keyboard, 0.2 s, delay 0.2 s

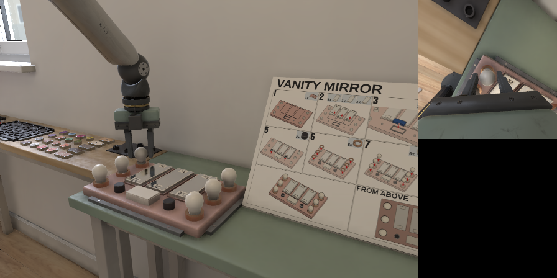R -187 282 779, 0 100 0, 100 0 6, 42. Base. Camera 1061, 0 30 95, 100 1 0

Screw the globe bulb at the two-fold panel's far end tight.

> s1 q24
